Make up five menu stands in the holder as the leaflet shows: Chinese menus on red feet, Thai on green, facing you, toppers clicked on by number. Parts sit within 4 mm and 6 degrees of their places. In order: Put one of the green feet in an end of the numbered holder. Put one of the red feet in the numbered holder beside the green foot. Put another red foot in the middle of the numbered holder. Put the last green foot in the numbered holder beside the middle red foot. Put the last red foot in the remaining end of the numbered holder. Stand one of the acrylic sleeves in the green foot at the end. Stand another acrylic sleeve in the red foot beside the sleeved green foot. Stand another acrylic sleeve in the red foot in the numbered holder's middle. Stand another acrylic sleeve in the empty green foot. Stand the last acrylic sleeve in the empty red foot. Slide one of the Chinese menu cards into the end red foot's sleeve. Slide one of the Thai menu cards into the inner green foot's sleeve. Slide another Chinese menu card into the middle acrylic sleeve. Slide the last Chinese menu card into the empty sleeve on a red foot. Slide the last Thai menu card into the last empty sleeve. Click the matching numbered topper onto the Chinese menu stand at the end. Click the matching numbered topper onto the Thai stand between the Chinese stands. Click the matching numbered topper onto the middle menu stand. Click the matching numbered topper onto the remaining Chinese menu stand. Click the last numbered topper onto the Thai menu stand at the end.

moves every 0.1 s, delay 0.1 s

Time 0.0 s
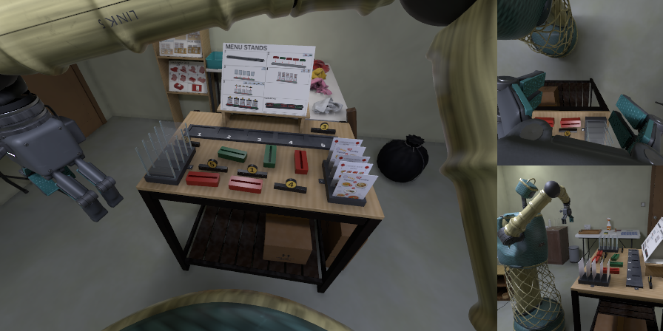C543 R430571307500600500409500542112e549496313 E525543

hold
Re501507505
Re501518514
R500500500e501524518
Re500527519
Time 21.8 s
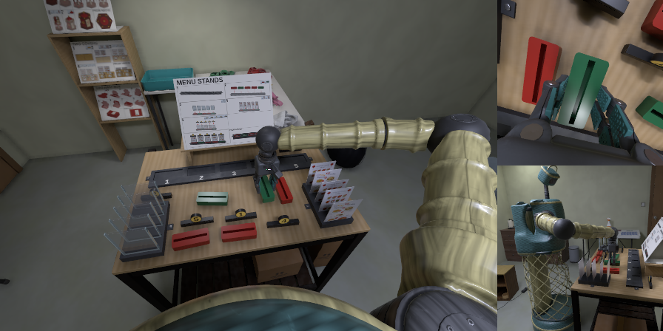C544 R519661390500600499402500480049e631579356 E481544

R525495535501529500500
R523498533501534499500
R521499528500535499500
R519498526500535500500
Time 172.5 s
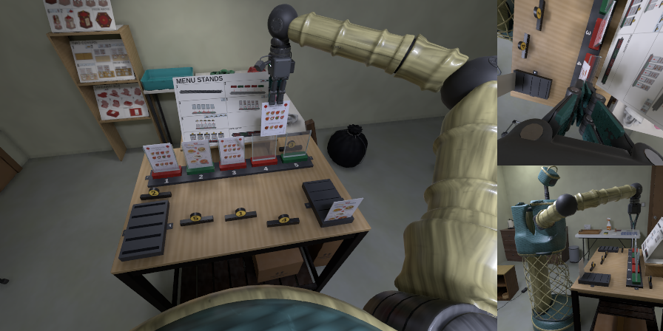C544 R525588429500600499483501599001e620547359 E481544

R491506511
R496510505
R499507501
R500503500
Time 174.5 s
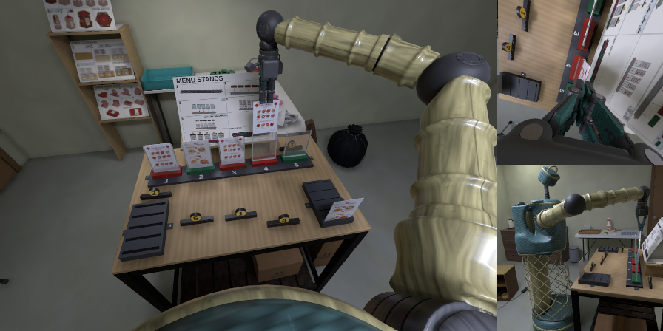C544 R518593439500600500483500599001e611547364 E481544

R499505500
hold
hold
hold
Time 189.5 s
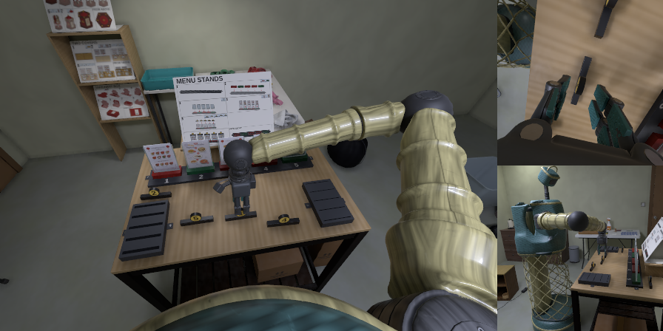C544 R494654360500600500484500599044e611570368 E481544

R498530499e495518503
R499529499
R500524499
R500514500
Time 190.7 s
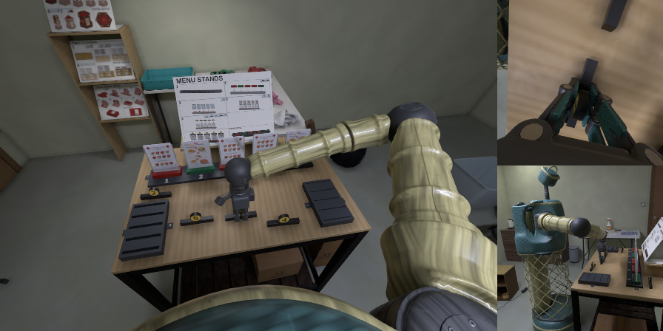C544 R493670360500600500484500599017e608578370 E481544

R500498500
R499493500
R499486500
R496479502
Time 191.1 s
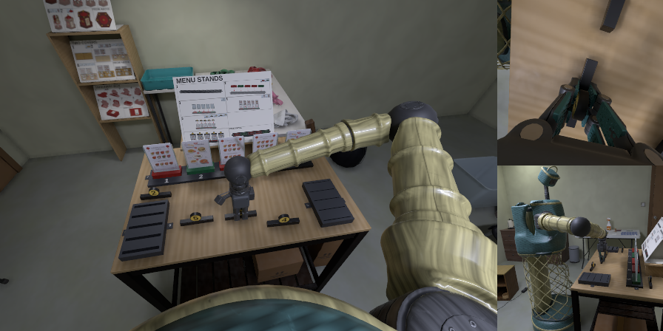C544 R493668360500600500484500599015e608577370 E481544

R490475506
R478472515499500499500e483489508
R467472524498500499500
R458473530496500499500
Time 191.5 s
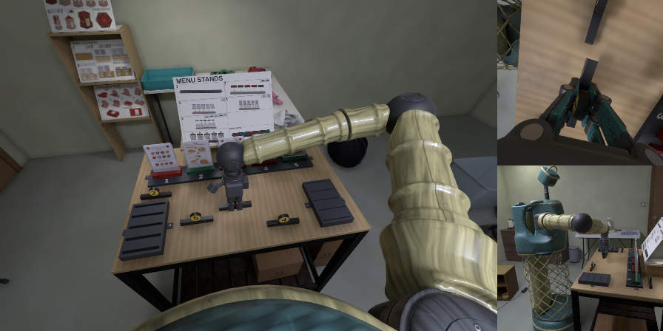C544 R487657365500600499484501599015e605572372 E481544

R454473532495500498500
R453474532493500498500e454492514
R454474532492500498500e454495512
R454474533491500498500e449497511
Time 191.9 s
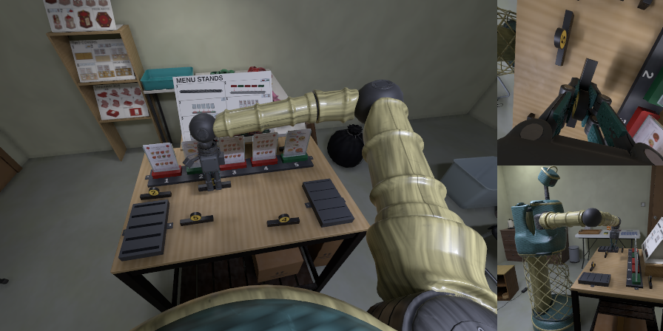C544 R469646377503600491484510598015e586567378 E481544

R453474533490500498500e447497509
R453475531490500497500e446498506
R454473532491501497500
R454473532492500498500
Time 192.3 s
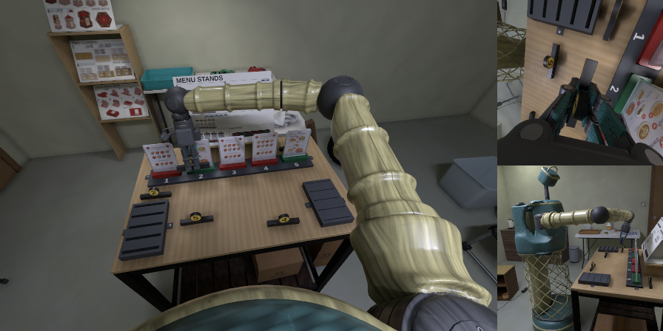C544 R446632394507596473485528595015e562566382 E481544

R454474532493500498500
R457477530494500498500
R460480528496500499500
R465484525
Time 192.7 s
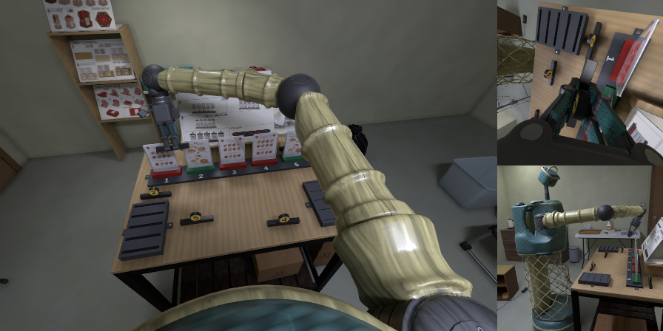C544 R427621408509591461486540590015e534564381 E481544

R470488522
R474494519501500500500
R478501516
R486509510
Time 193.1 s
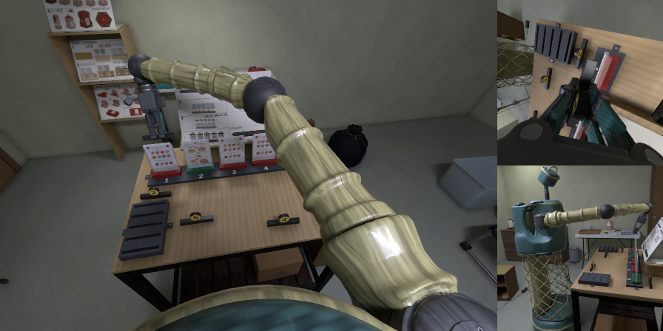C544 R415616416509591459486542590015e511564376 E481544

R495513505
R500511502
R501506500
hold
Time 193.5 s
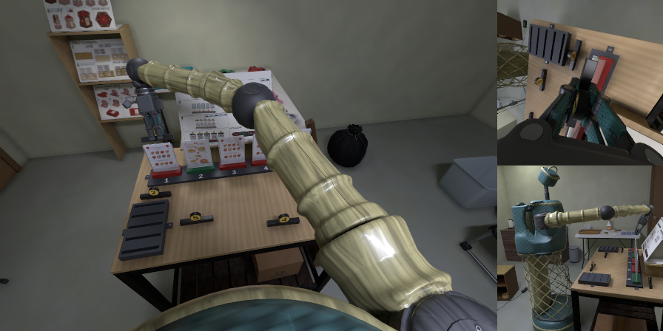C544 R411621419509591460486541590015e504567374 E481544

hold
R500500500
hold
hold
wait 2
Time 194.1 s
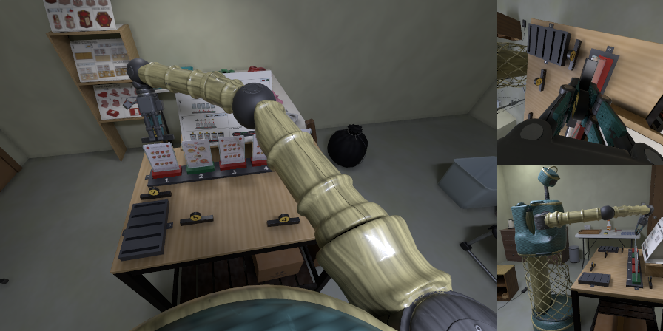C544 R411621419509591460486541590015e505567374 E481544

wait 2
R493505499
R488510498500500499500
R491511499
R496508500
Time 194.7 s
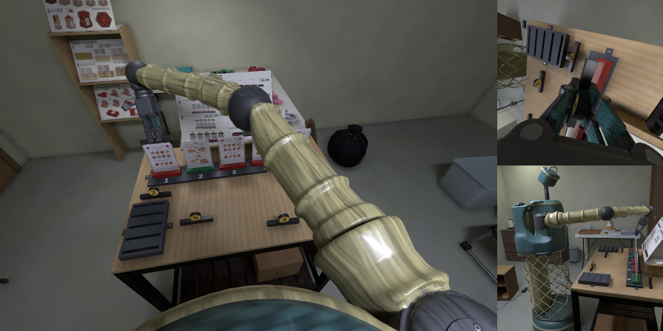C544 R408624419510591460486541590015e501569372 E481544

R501504499
R503502498
R503501498
R502500498502500501500
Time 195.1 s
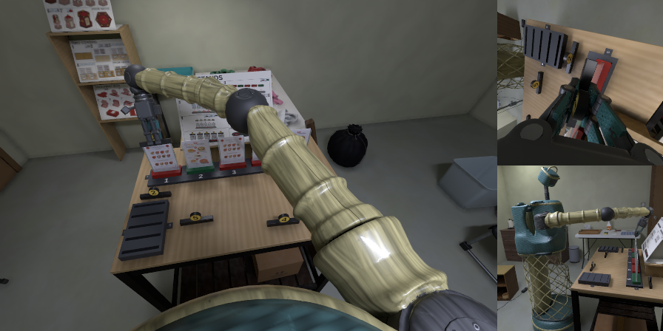C544 R408626418510591460487541590015e500570372 E481544

R501500497511500503500
R501501496521500505500
R501500495526500507500
R501500494524499507500
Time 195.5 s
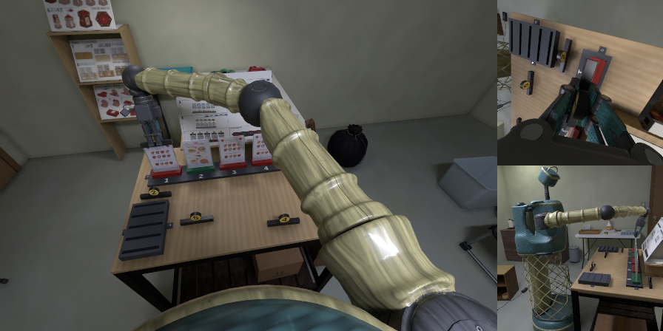C544 R409627417508596472486529595015e512564376 E481544

R500501496514500505500
R499501499504500502500
hold
R500500500
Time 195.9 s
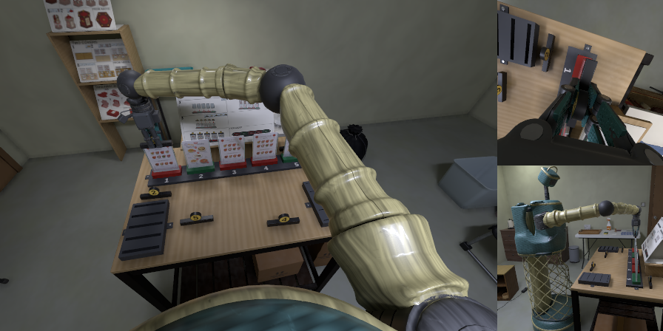C544 R409627416500600500484500599015e522558378 E481544

hold
R500504500
R500508500
R500511500
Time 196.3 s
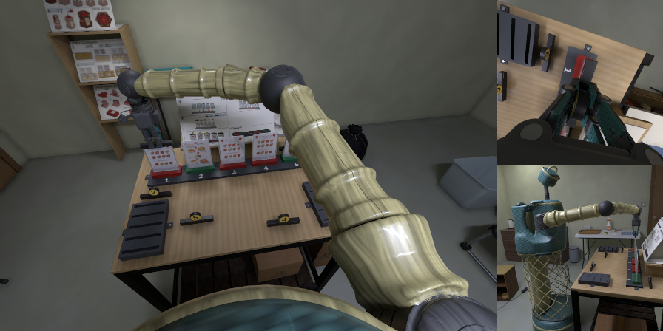C544 R409627416500600500484500599015e522558378 E481544

R500514500
hold
R500514501
hold
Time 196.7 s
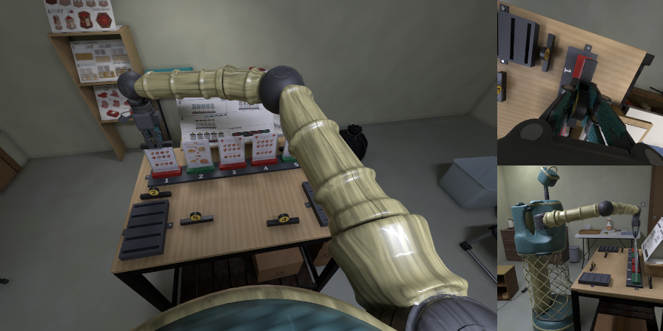C544 R408628416500600500484500599015e521558379 E481544

hold
R500507502
R500501502500500499521
R500500502
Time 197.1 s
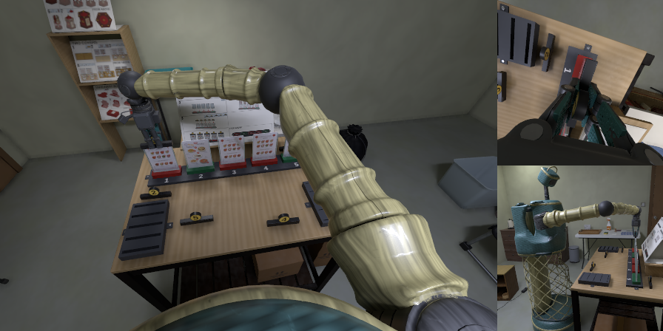C544 R409627416500600500484500599015e522558378 E481544

R500500501
hold
R500498499
R500493500
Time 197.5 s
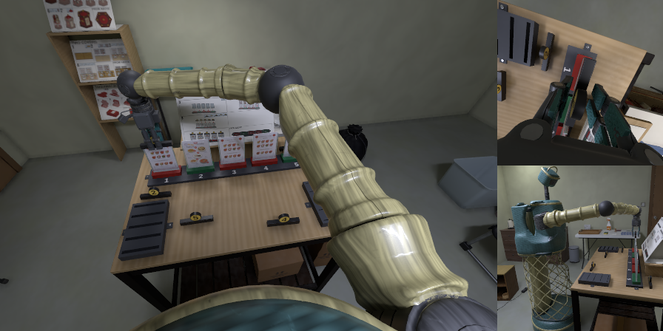C544 R409627417501600500484500599036e521558378 E481544

R500484500500500500503
R500471499
R499461498e503484497
R499462492
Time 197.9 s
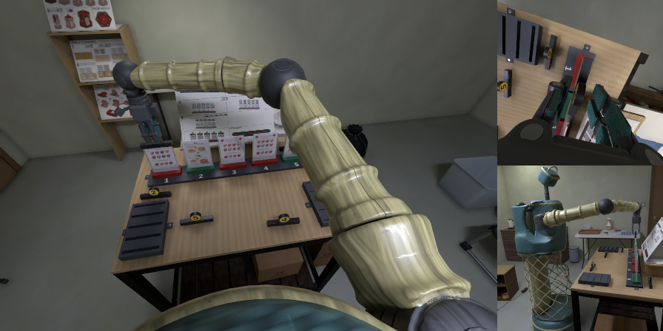C544 R409618416500600500484500599039e522554377 E481544

R499470484500500500503
R497485473
R497502464
R497524464
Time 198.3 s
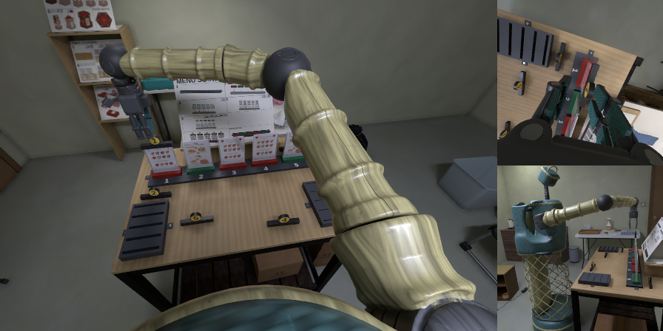C544 R408608409500600501484499599042e523548376 E481544

R497541467499500500503
R497551471499499500500
R497554475
R498549479
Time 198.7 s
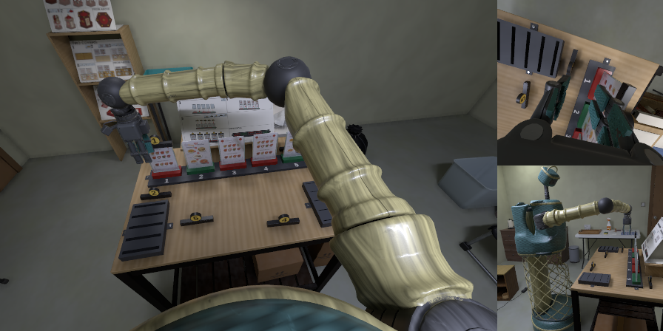C544 R406627393500600501483499599045e525553378 E481544

R499543482
R499537486e497521502
R499532489e499521502
R500525493e498514501
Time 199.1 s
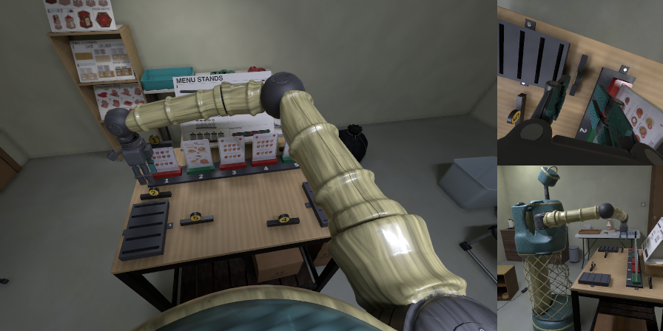C544 R406645386500600500483500599045e523562379 E481544

R500518497e500510501
R500511498e501508501
R500505499e500502500
R500503500
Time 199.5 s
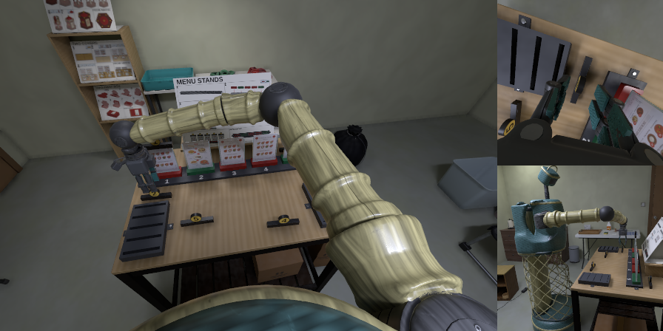C544 R406653385500600500483500599045e522569379 E481544

hold
hold
hold
R500506499500501500497
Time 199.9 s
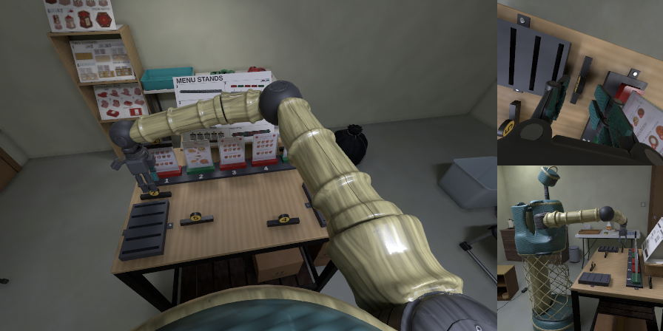C544 R406653385500600500483500599045e522568379 E481544

R499513500500502500491
R498523500500502500500
R498529500500503500500
R499529499
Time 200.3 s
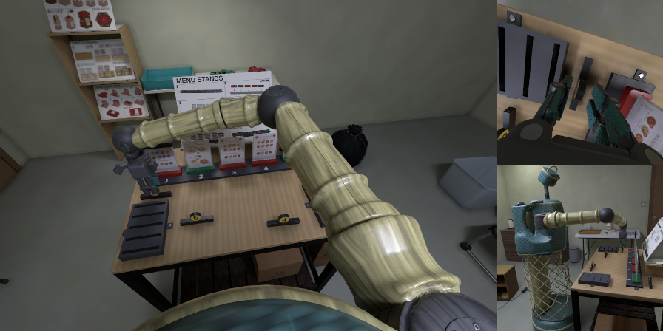C544 R405660385500600500486500599036e521571379 E481544

R500524499
R500515500
R500508500
R500503500
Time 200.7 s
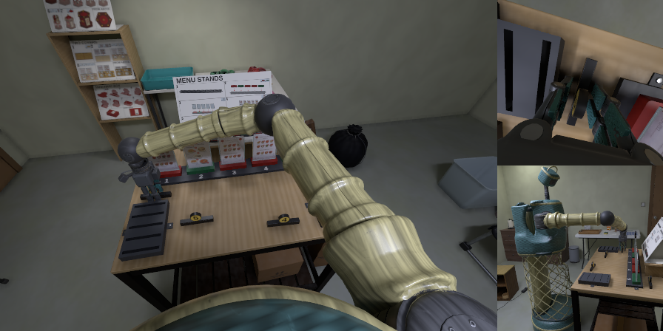C544 R405669385500600500487500599036e519576379 E481544

hold
hold
R500499500500500500464
hold
hold
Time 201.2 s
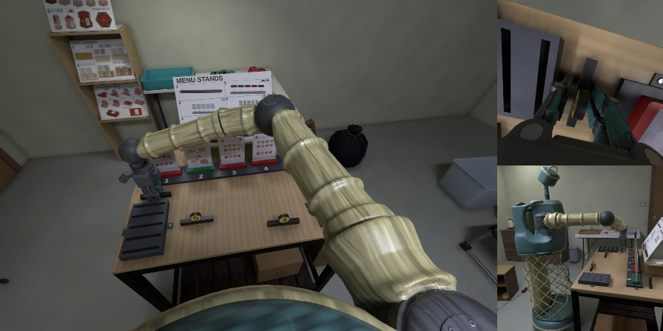C544 R405670385500600500487500599036e519577379 E481544

hold
hold
hold
R500499500
R500494500
